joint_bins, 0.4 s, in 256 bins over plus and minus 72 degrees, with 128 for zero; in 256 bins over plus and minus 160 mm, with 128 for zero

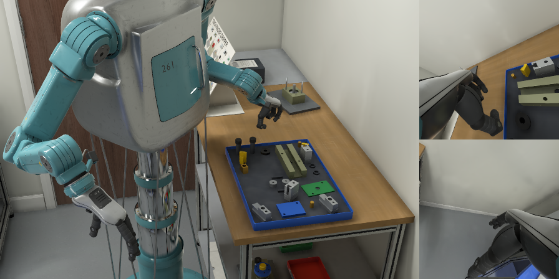R joints -22 29 46 124 53 -83 -15, 287 -482 1094, 0 0 -100, 100 0 0, 96, tips 15 -12 123, 21 106 124, 4 106 125. L joints -26 19 -7 126 -24 -98 91, 226 365 954, 0 1 -100, -18 -98 -1, 29, tips 15 -16 109, 16 -75 107, 7 -44 74. Torso joints 514. Base. Camera 949 -1106 1888, -47 71 -52, 84 55 -1

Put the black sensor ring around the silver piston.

128 128 128 128 128 128 128 255 128 128 128 128 128 128 128 128 128 133 120 117 111 118 137 137 75 129 126 127 128 128 129 128 128 128 128 128 128 128
